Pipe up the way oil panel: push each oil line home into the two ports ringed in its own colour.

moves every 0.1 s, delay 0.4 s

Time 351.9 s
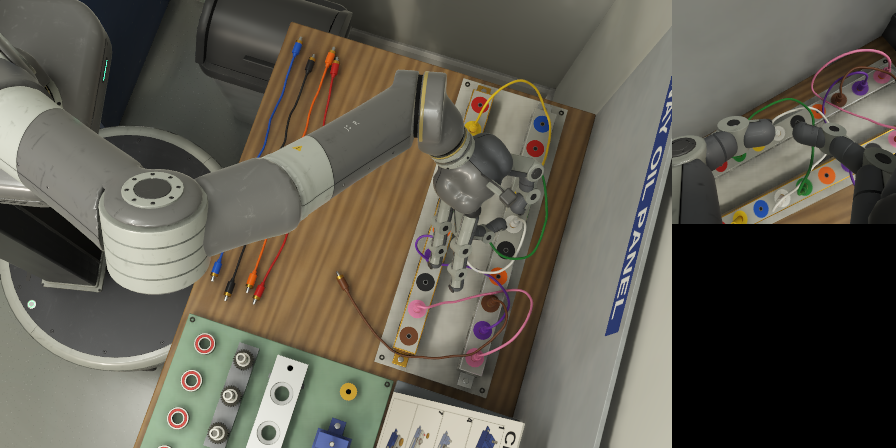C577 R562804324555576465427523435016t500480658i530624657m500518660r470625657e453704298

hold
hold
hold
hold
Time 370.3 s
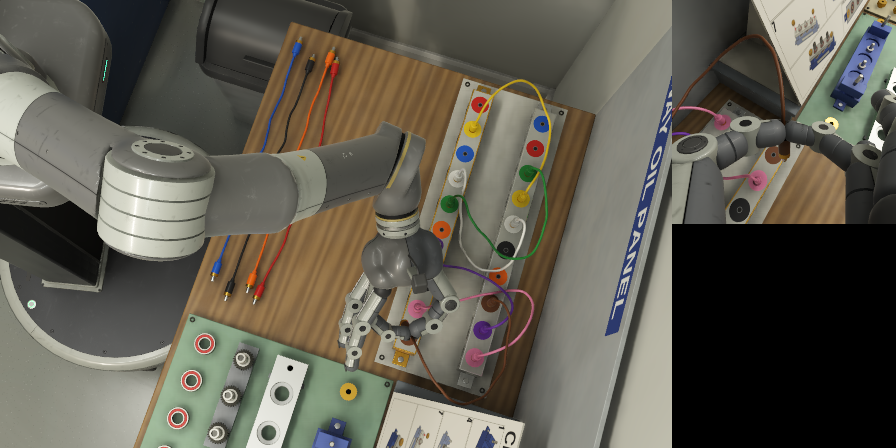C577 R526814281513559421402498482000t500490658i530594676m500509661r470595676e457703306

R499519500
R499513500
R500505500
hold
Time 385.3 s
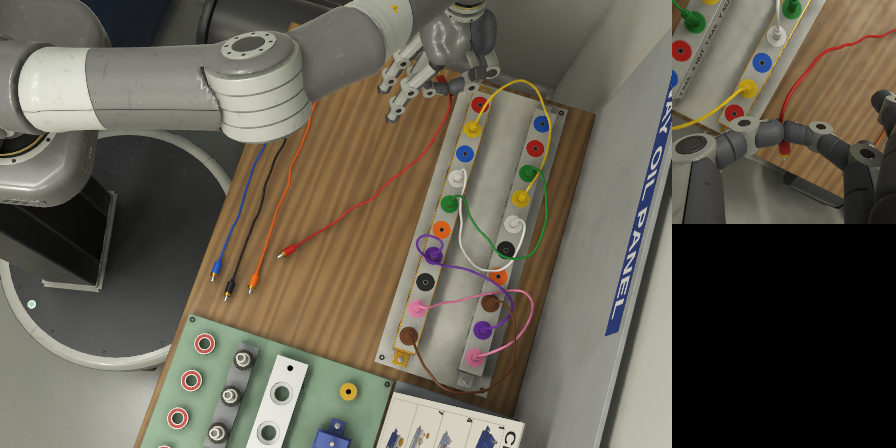C577 R550814377503592460403494479000t500488659i530594676m500507661r470595676e478716344

R533496487487487495500
R530500487487487494500
R527504489487487494500
R525507489487487495500
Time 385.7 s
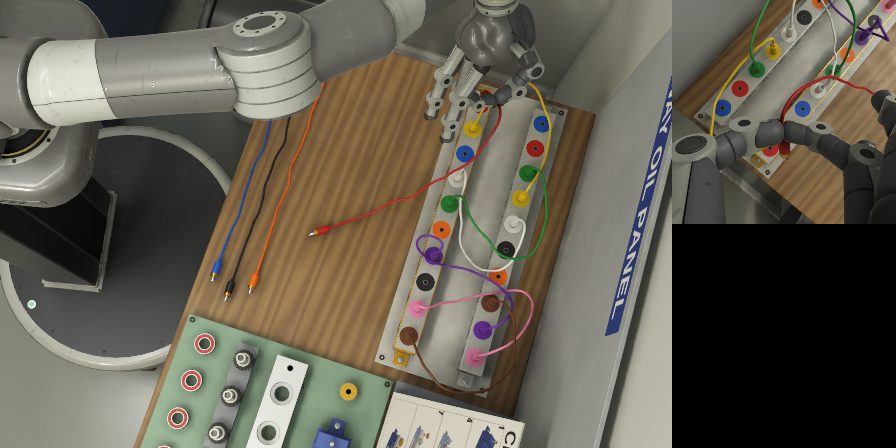C577 R566810370517582445408494462000t500488659i530594676m500507661r470595676e480721352

R524512490487487495500
R523516490488488495500
R518521491491490496500e504521500
R512525495494493497500
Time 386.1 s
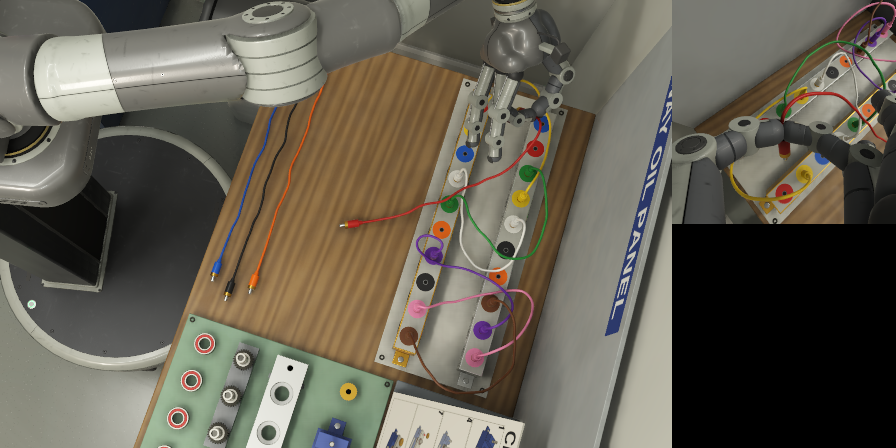C577 R579811365533568435416490447000t500488659i530594676m500507661r470595676e482727356

R506526497497496498500
R501526500
R499523500
R500518500
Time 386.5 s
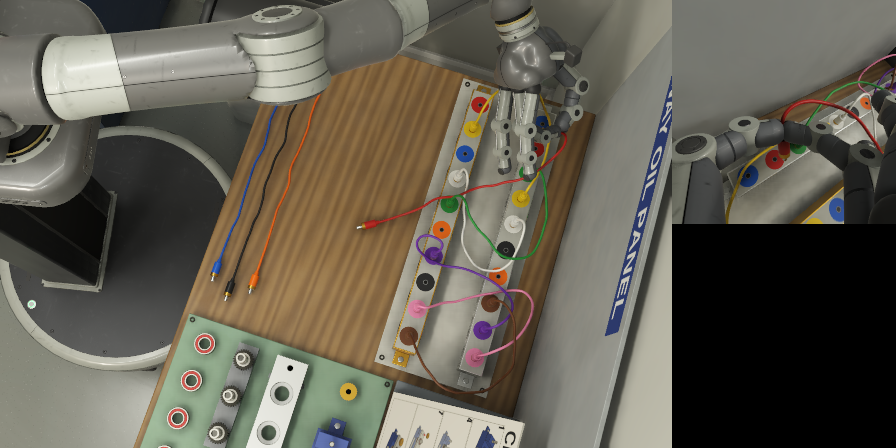C577 R587818361545557431423486438000t500488659i530594676m500507661r470595676e483736357

R500510500
hold
hold
hold
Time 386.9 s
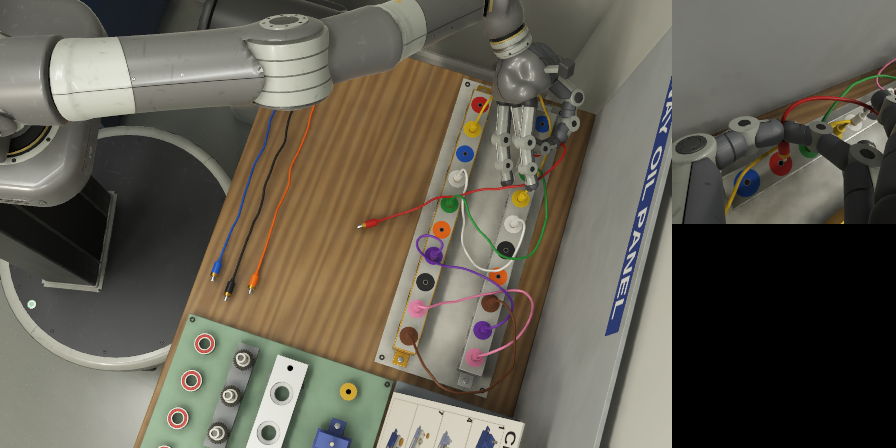C577 R587828360547555431424486436000t500488659i530594676m500507661r470595676e484743359

hold
R501504500
R501507499
R500507499
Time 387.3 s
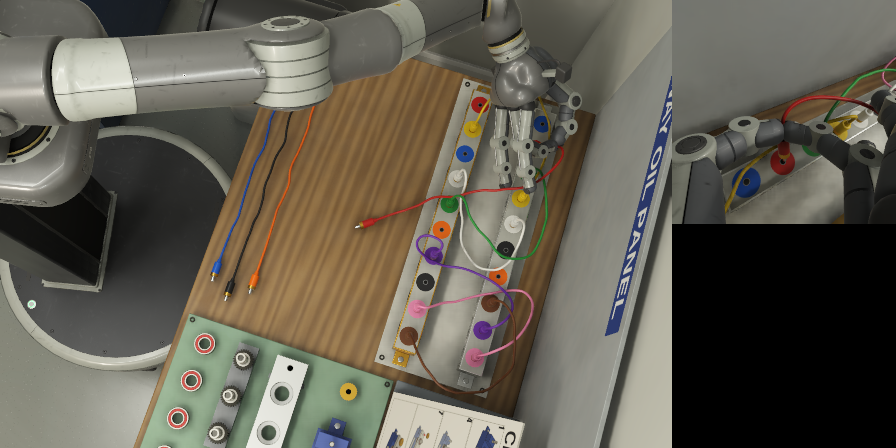C577 R588830361547555432424486436000t500488659i530594676m500507661r470595676e484743359

R500505500
R500504500
R500504500t500507495i500500501m500488493r500499500
R498503501t500508495m500487492
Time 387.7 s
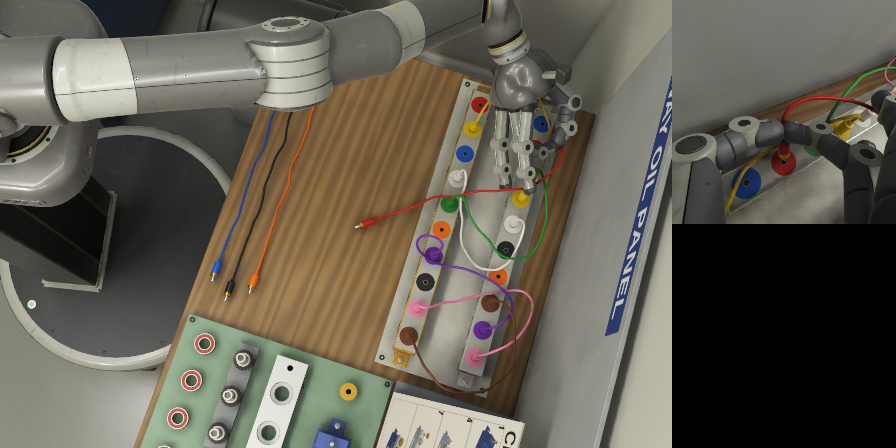C577 R588832360547556432424486436000t500488659i530594676m500507661r470595676e484745360

R495501503t500509494m500486491
R493501503t500510494m500484490
R493501504r500501500
R493502504
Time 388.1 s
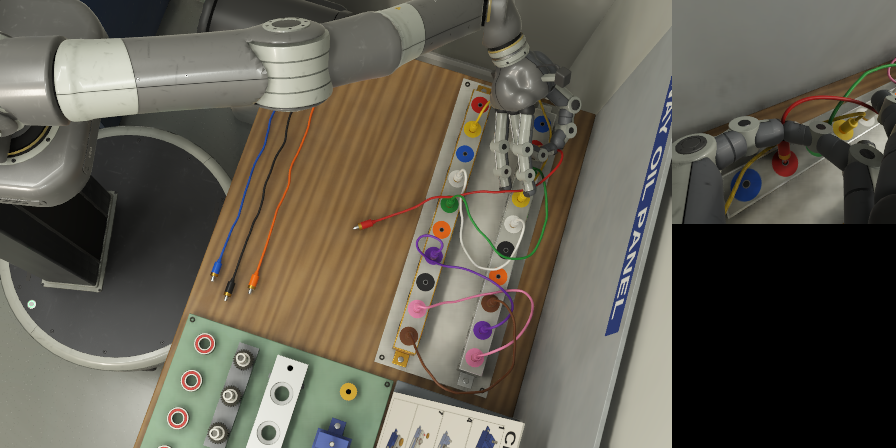C577 R588833360547555431424486436000t500488659i530595676m500507661r470594677e484746360

R493503504
R492504504
R492505504
R492506504
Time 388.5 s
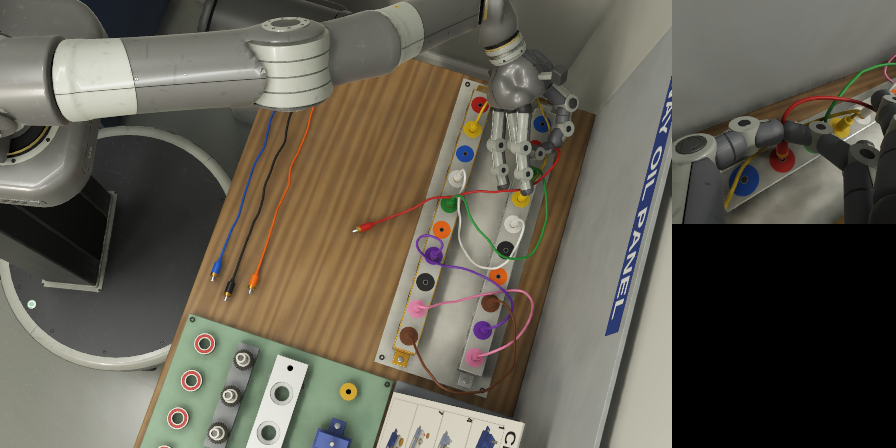C577 R586832361548555431424486436000t500488659i530594677m500507661r470595676e484743360

R493507504
hold
hold
R498505500
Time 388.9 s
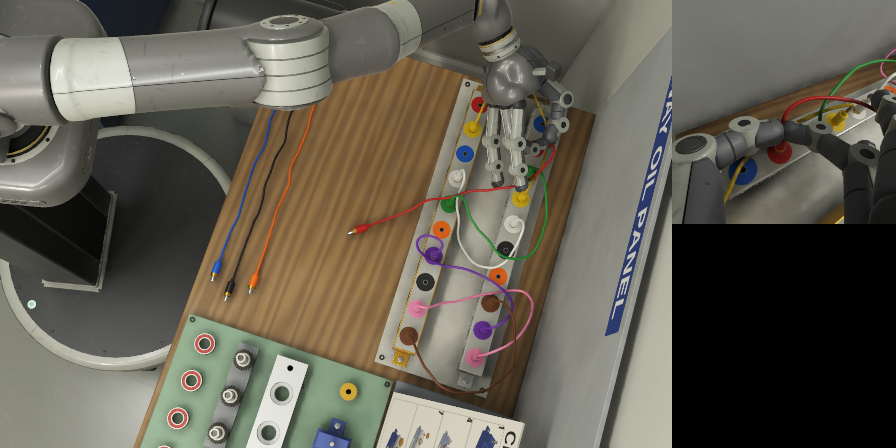C577 R584831363548555432424487436000t500488659i530594677m500507661r470595677e483741359

hold
hold
hold
hold
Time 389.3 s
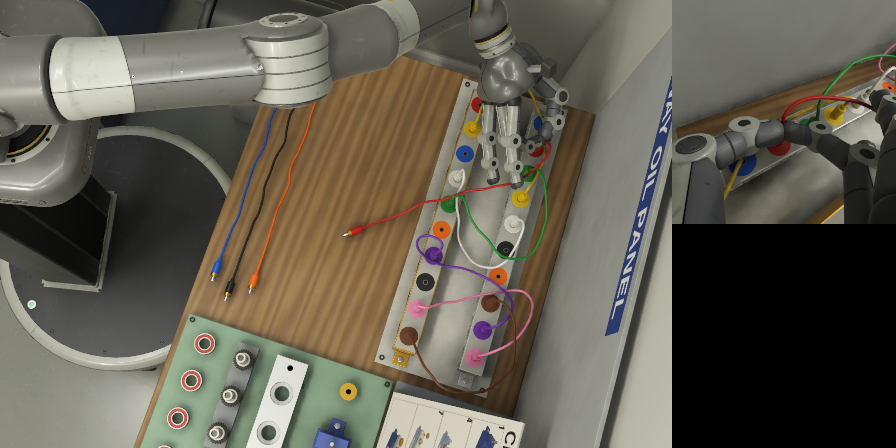C577 R583831363548555432424487436000t500488659i530594677m500507661r470595677e483741360

hold
hold
hold
hold
